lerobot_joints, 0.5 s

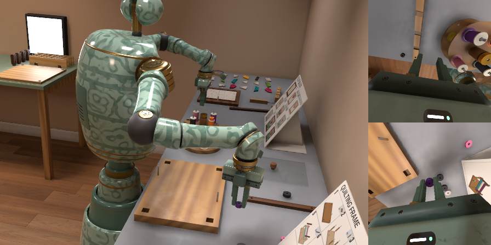R joints 114 124 -110 107 112 -105 -24, 191 -617 129, -1 0 -100, 67 -74 0, 19. L joints 96 35 -97 107 119 -101 66, 451 137 164, -1 0 -100, -61 -79 0, 36. Torso joints 333. Base. Camera -404 -1430 778, 40 83 -38, 91 -41 6
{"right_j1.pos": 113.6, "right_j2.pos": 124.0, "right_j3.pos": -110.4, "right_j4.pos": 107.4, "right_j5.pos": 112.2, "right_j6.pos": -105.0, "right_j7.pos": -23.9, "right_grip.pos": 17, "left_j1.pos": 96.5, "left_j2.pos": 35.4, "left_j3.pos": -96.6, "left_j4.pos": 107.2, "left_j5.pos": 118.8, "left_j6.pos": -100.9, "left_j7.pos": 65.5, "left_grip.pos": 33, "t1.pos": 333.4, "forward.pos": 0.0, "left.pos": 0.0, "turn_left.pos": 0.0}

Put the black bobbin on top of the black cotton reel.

{"right_j1.pos": 109.2, "right_j2.pos": 114.1, "right_j3.pos": -110.2, "right_j4.pos": 124.6, "right_j5.pos": 113.0, "right_j6.pos": -103.4, "right_j7.pos": 1.1, "right_grip.pos": 13, "left_j1.pos": 88.0, "left_j2.pos": 51.6, "left_j3.pos": -95.8, "left_j4.pos": 107.4, "left_j5.pos": 109.8, "left_j6.pos": -96.0, "left_j7.pos": 49.8, "left_grip.pos": 30, "t1.pos": 333.8, "forward.pos": -0.1, "left.pos": -0.3, "turn_left.pos": 0.0}
